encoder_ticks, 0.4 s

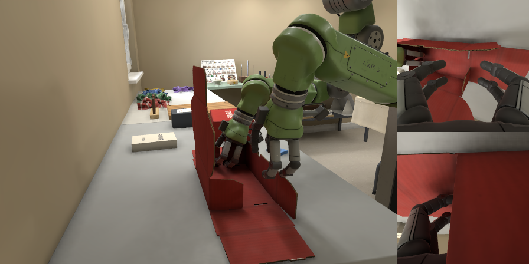R joints -16 -28 57 69 148 85 82, 518 -100 9, 45 0 -90, -1 100 0, 0, tips 19 -9 129, 18 5 129, -18 6 130, -18 -8 130. L joints 7 -27 73 66 76 -140 -35, 461 154 117, 7 -35 -93, 1 94 -35, 60, tips 19 38 139, 18 -38 139, -18 -38 138, -18 38 139. Torso joints 724. Base. Camera 666 675 346, -11 -96 -28, -99 12 -4
1861,1727,2696,2827,3729,3019,2980,0,19,-9,129,18,5,129,-18,6,130,-18,-8,130,2127,1740,2882,2798,2914,456,1648,60,19,38,139,18,-38,139,-18,-38,138,-18,38,139,724,0,0,2048

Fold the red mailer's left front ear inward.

1860,1727,2682,2826,3736,2996,2993,0,18,3,121,18,-13,117,-18,-13,115,-18,12,116,2171,1663,3028,2607,3102,314,1768,60,19,38,138,18,-37,138,-18,-37,138,-18,38,139,723,0,0,2048
